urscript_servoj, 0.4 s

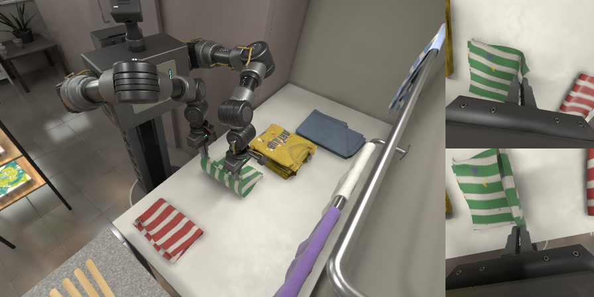R joints 118 -9 -111 115 -59 7 25, 402 30 937, 16 2 -99, 13 -99 0, 5. L joints 109 2 -115 81 -69 22 -3, 563 52 937, 0 0 -100, 13 -99 0, 6. Torso joints 687. Base. Camera 912 -380 1649, -49 49 -72, 68 73 4
servoj([2.0647, -0.1526, -1.9435, 2.0147, -1.0345, 0.1158, 0.4383]) # right
rq_move(244) # right
servoj([1.8976, 0.0425, -1.9986, 1.4193, -1.2086, 0.3823, -0.0602]) # left
rq_move(241) # left
set_torso([0.687])
set_base([0.000, 0.000, 0.0000])

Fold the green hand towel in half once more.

servoj([2.0628, -0.1191, -1.9486, 2.0546, -1.0408, 0.1013, 0.4750]) # right
rq_move(255) # right
servoj([1.8935, -0.0171, -2.0041, 1.3545, -1.2082, 0.4074, -0.0976]) # left
rq_move(240) # left
set_base([0.000, 0.000, 0.0529])
